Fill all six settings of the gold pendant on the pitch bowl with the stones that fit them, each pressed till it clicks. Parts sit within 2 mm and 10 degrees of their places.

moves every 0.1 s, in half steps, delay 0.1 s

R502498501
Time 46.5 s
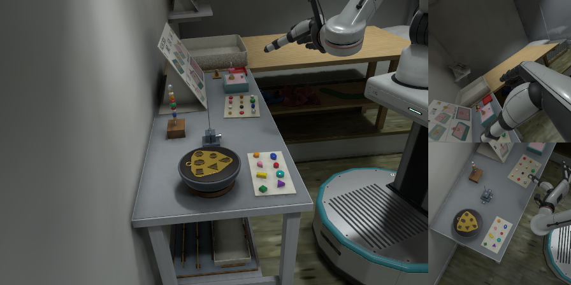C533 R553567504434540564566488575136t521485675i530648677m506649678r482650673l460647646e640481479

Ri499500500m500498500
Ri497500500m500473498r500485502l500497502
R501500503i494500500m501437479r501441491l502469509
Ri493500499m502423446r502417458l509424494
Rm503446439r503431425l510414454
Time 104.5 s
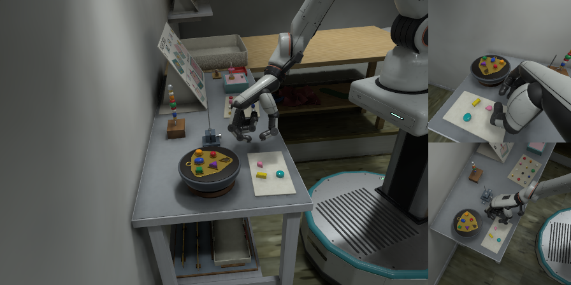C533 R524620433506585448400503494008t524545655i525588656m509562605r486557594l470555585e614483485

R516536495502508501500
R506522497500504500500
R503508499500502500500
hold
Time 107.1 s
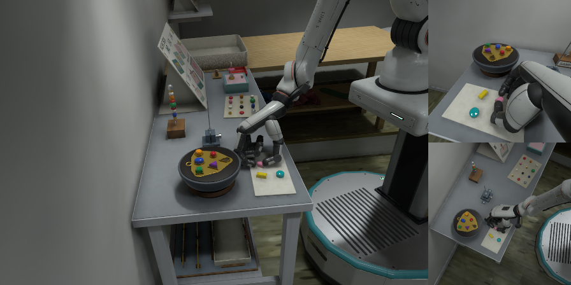C533 R525635424502586448400502500003t525549654i525585656m509562605r486557594l470555585e603490477

Rt500503500
Rt500499500i500500499
R503502502t500501499i500499499m500500498r499500498l500501498
Rt500503498i500496498m500499495r500500496l501500496
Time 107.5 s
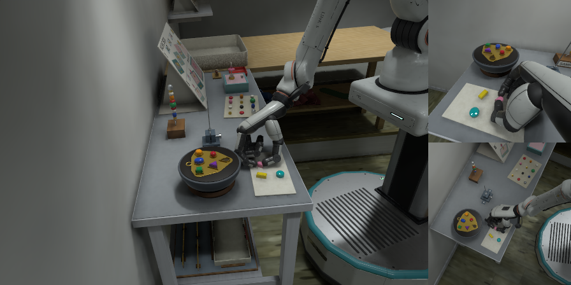C533 R525635424502586448400502500001t525550654i526583656m509562605r486557594l470555585e603490477

Rt500504498r500500496l501501496
Rt500505498i501495498m500500495r500500496l501501496
Rm500500495r500500496l501501496
Rr500500496
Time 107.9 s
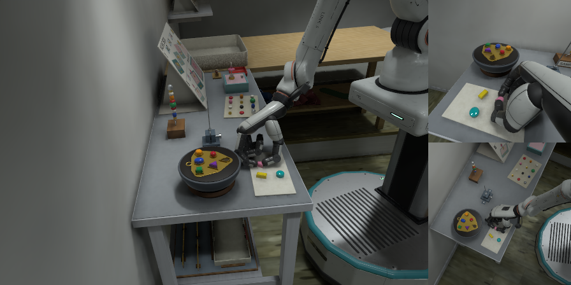C533 R525635424502586448400502500000t525550654i526582656m509561599r486557588l470557580e603490477

Rm500500496r500501496l500501497
R503496502m500500496r500501496l500501497
R503478502
R502454501t500504499i500496499m500501496r499501496l500501497
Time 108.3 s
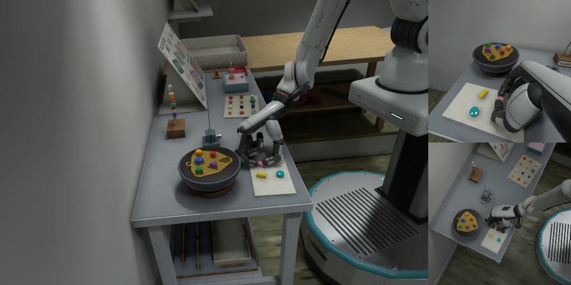C533 R525635424502586448400503500000t525551654i526582656m509561594r486558583l470558576e604490477

R500428500i500497499
R502418501i501496499r499502498l500501498
R500412500t501505498m500502498r500502499l500501499
R500412500i501495498r500502499
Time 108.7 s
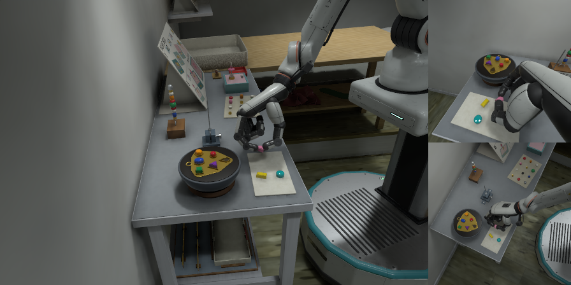C533 R525619424502586448400502500000t524551654i526582656m509562590r486559580l469559573e614484480

R501414498t501506498i500494498
R501422498
R500432500501498498500
R500434500
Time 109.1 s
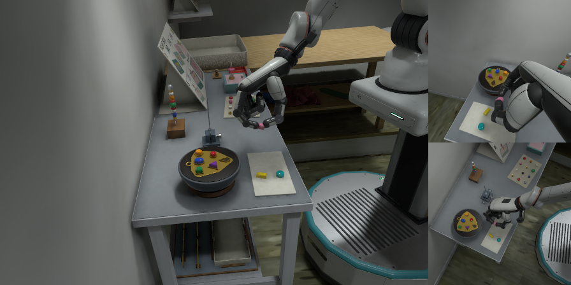C533 R525602424501586449400502501001t525551654i526581657m509564589r486561580l469560573e628478484

R500436500
R500434500
R498434499
R498432499
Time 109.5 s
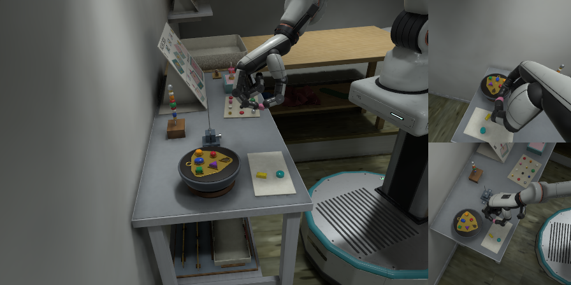C533 R524587424502586449400502500001t525551654i526581657m509564589r486561580l469560573e637475487

R498434499499504497500
R498440499499512497500
R498446499500516500500
R498444499500516500500
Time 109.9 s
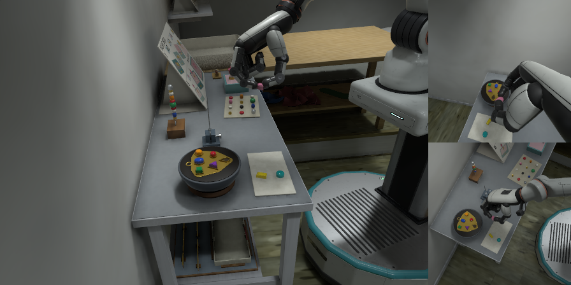C533 R523573423499585448400503506001t525551654i526581657m509564589r486561580l469560573e644474489

R498446499501518498500
R497448498501520498500
R495450497502522501500
R497454496502524501500
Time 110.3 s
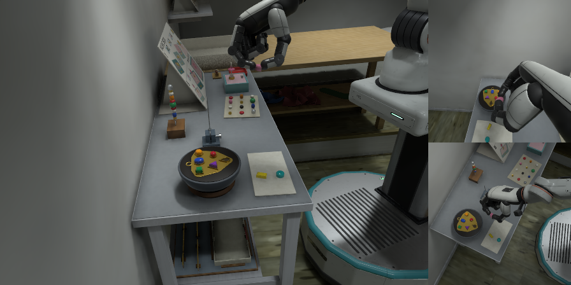C533 R522562423492586449402503521001t525551654i526581657m509564589r486561580l469560573e651474491

R496452495500524500500
R489450491501528498500
R478444486501538498500
R471456482500544500500
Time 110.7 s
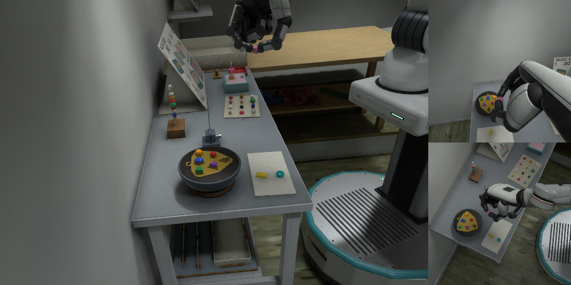C533 R519551421481586452409503541001t525551654i526581657m509564589r486561580l469560573e653474492

R465500476500548500500
R460546473500552500500
R464572475502554501500
R470580476502556501500
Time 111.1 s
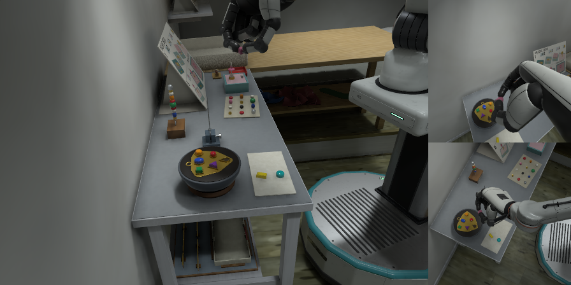C533 R511553417465586462430503572001t525551654i526581657m509564589r486561580l469560573e642475484

R475582479500556500500
R479586481500556500500
R483586486500554500500
R485590487501556498500
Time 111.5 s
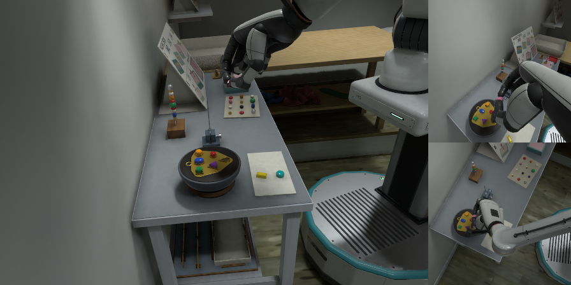C533 R504570413452585480466503594001t525551654i526581657m509564589r486561580l469560573e625482466

R486592488501554498500
R487594490500552500500
R490596494498550499500
R491596495498548499500
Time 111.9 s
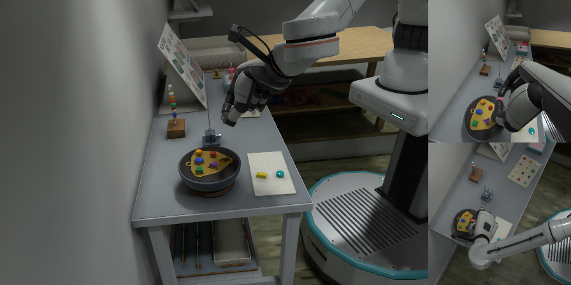C533 R501590412448585502507502600001t525551654i526581657m509564589r486561580l469560573e608500448

R493590496500540500500
R497578498500530500500
R497558501498520499500
R499542502497512501500
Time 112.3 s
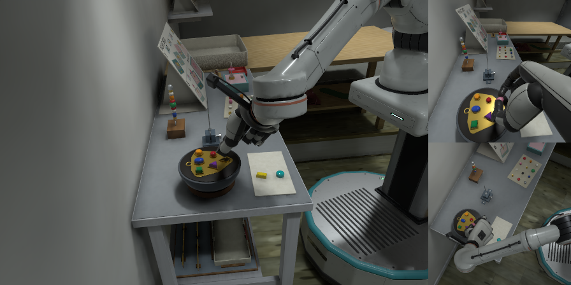C533 R500609412451586517535502594001t525551654i526581657m509564589r486561580l469560573e596522437

R499520502
R502504501
hold
R502498501t502504499i501496498
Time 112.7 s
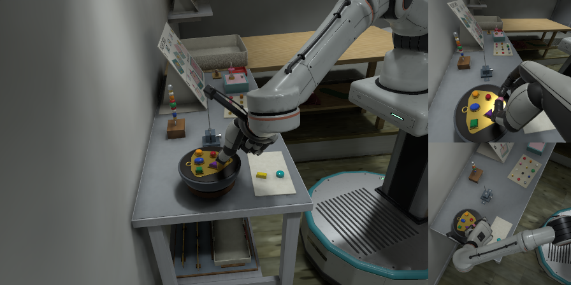C533 R500613412451585518538503592001t525551654i526581657m509564589r486561580l469560573e594527436

R501500503t501502500i500498499m500499502r500500501l501499501
R501508503t501502499m500499503r500499502l501499502
R501514503m500499504r500499503l501499503
R502516501m500500503r500499503
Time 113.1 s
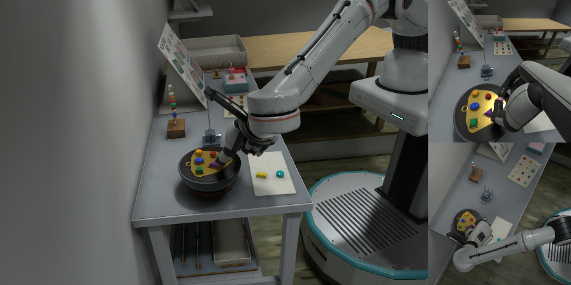C533 R500615412451586517538503592001t525550655i526582657m509563591r486560581l469559574e594527436

R502512501
R501508503
R501504503m500500502l501499501
R501504503t500503499
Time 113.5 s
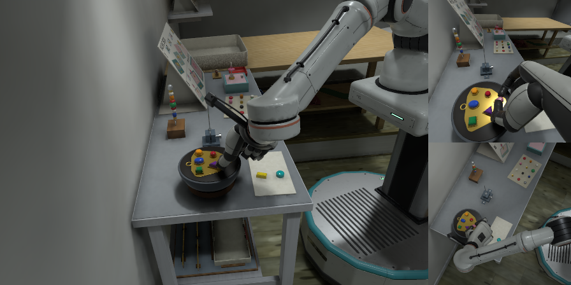C533 R500617412451585518538503592001t525550655i526582656m509563593r486559584l469558576e593529435

Rt500504499i500497499m499500500
Ri501496499m500500498r499501498l500501499
Rt500505498i501496498m500500496r499501497l500501498
R501502503501500498500t500504499m500500498r500501498
Rt500501500i500499500m500500501r500500501l501499500
R501500503t500499500i500501500m500500503r501499502l500499502
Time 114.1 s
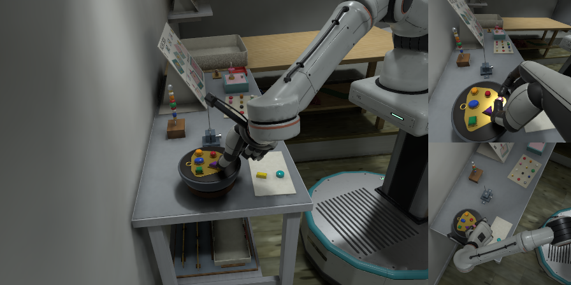C533 R500617412451586518538503592001t526550654i526581656m509563592r486560582l469558575e593529435

R503498504t500498500i499502500r500499502
R503494504t500498500i499502500l500500501
R501484503t500497500i499503500l501500500
R500472500t500495500i499505500m500500502r500500501l501500501
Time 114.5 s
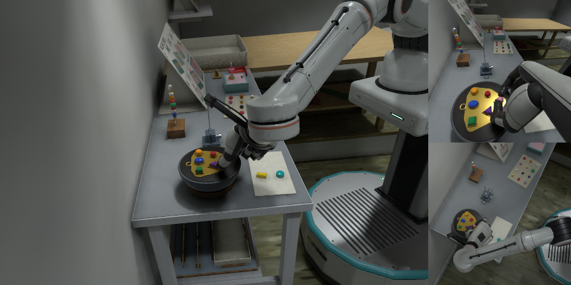C533 R500617412452586518538502592004t525548655i526583656m509563594r486559584l469557576e593529435

R498472495497500501500t499497500i499505500m500500503r500500503l501498504
R497480489495500502500t499498500r500501505
R494490483494500503500m500500503r499501505l501498504
R491496479494500503500m500500503r500500503l500500502
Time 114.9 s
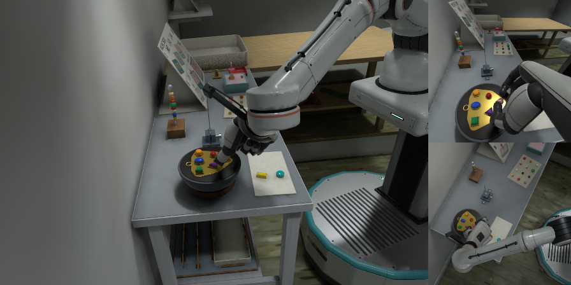C533 R499612410451586516538504592010t525544655i525589656m509563597r486559587l470556580e594527436

R494504483495500502500m500500503r500500503l500500503
R496508491496500503500m500500503r500499502
R498514499m499500503r500499502l501500503
R500520504m499500503
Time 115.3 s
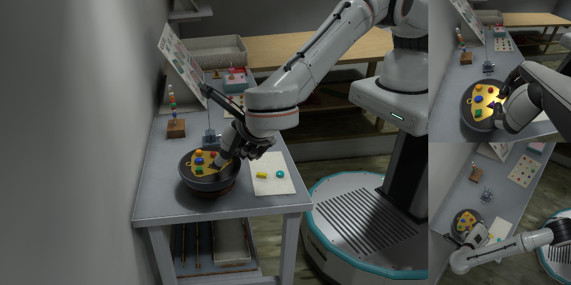C533 R497613406450586513538508592011t524544655i525589656m509563601r486559592l469555583e593531434

R501528507m500500503r500499501
R501536507i500501502r500499501
R499534506i499503504m500500502r500499501
Ri498505507
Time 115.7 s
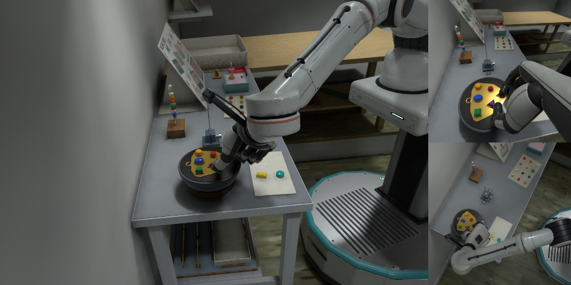C533 R498616407449585514538508592009t524544655i526586651m509562604r486558593l470555585e593531434

hold
Ri497507509m500500501
R497526501t500496500i496513510
R497516501t499491500i495521510
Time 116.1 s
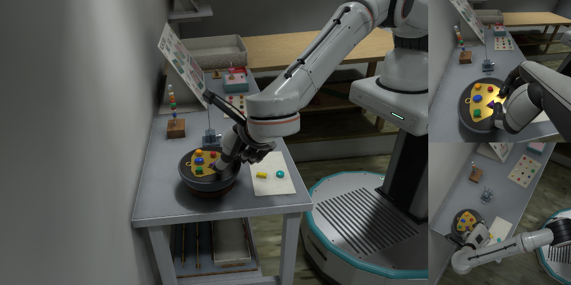C533 R498616407449585514538508592008t524544655i526585652m509562605r486557594l470555585e593532434

R501502498t498486505i493531513
R510480490498494499500t495485513i492541520
R521462480501488498500t498485519i494536520
R529462468504482500500t499491514i497525513
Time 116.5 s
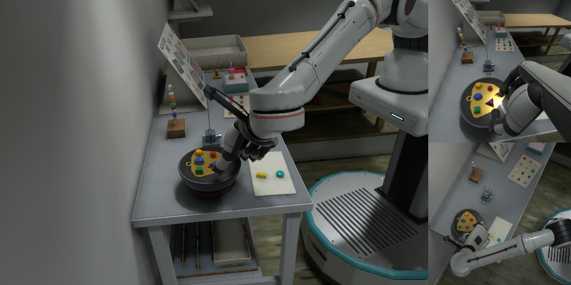C533 R499611403450586512535507593037t521527664i520610670m509562606r486557594l470555585e594530434

R535464453506476501500t501495507i502497503
R542470446507474499500t500495503i502487501
R542484446508474498500t501500500i502489500
R536492452507478499500t501503499i501493499
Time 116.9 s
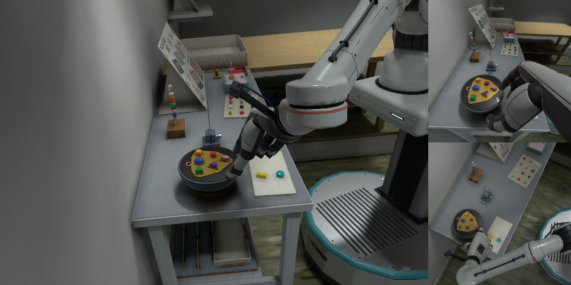C533 R507605393449586508518501598050t521518676i520616677m509562606r486557594l470555585e601523431

R533496457507482499500t500503499
R529498466504486500500t498501500i500499500
R522500473503490499500
R511498488t499499500
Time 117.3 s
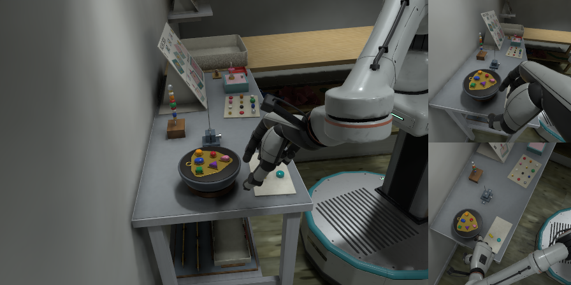C533 R513605384449586505505497600045t521521675i521612676m509562606r486557594l470555585e606522428

hold
Rt501500500
R501498503t501500500
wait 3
R502498505
hold
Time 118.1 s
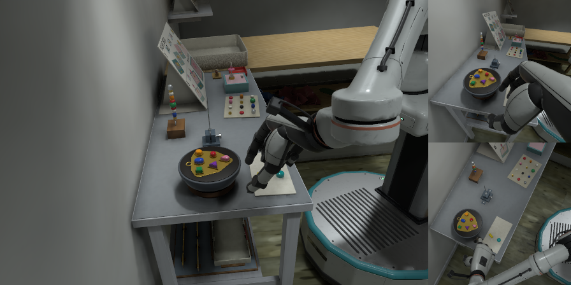C533 R514605382449586505504496600045t521521675i521612676m509562606r486557594l470555585e607522427

R501498503
hold
hold
hold
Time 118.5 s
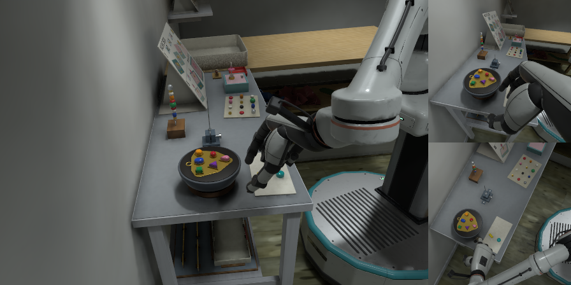C533 R514605383449586505504496600045t521521675i521612676m509562606r486557594l470555585e607522427

hold
hold
hold
hold
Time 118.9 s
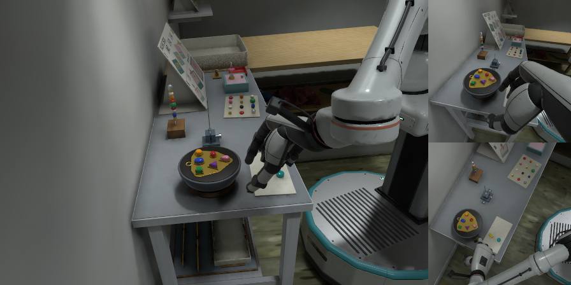C533 R514605383449586505504496600045t521521675i521612676m509562606r486557594l470555585e607522427

hold
hold
hold
hold
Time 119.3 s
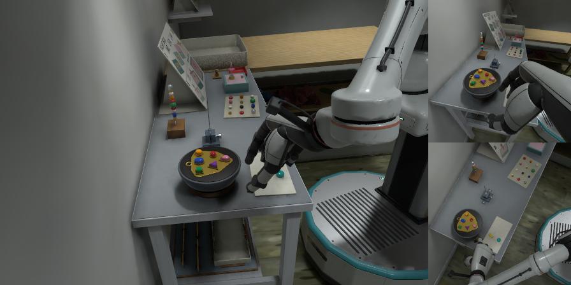C533 R514605383449586505504496600045t521521675i521612676m509562606r486557594l470555585e607522427

done
